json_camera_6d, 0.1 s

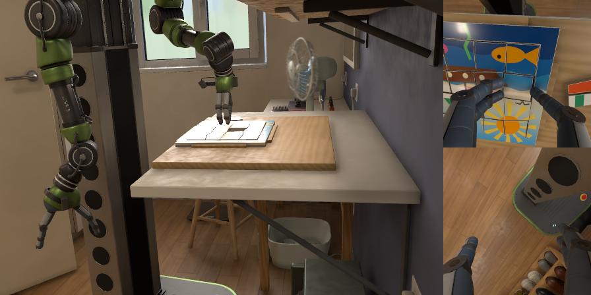R -414 239 1165, 2 93 37, 88 -19 44, 126, tips 0 -75 146, 12 74 147, -12 74 147. L 15 -95 1401, 4 98 18, 23 -18 95, 42, tips 0 30 146, 12 -28 147, -12 -29 146. Base. Camera 1166, -5 -97 -25
{"right": {"position": [-0.414, 0.239, 1.165], "rotation": [-0.476, -0.315, 0.821, 0.879, -0.188, 0.438], "gripper": 0.126, "thumb": [0.000, -0.075, 0.146], "index": [0.012, 0.074, 0.147], "middle": [-0.012, 0.074, 0.147]}, "left": {"position": [0.015, -0.095, 1.401], "rotation": [-0.972, -0.002, 0.236, 0.233, -0.185, 0.955], "gripper": 0.042, "thumb": [0.000, 0.030, 0.146], "index": [0.012, -0.028, 0.147], "middle": [-0.012, -0.029, 0.146]}, "base": [0.000, 0.000, 0.000]}

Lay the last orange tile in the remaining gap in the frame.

{"right": {"position": [-0.414, 0.239, 1.164], "rotation": [-0.476, -0.315, 0.821, 0.879, -0.186, 0.438], "gripper": 0.126, "thumb": [0.000, -0.075, 0.146], "index": [0.012, 0.074, 0.147], "middle": [-0.012, 0.074, 0.147]}, "left": {"position": [0.015, -0.103, 1.400], "rotation": [-0.972, -0.001, 0.236, 0.233, -0.185, 0.955], "gripper": 0.042, "thumb": [0.000, 0.030, 0.146], "index": [0.012, -0.029, 0.147], "middle": [-0.012, -0.029, 0.147]}, "base": [0.000, 0.000, 0.000]}
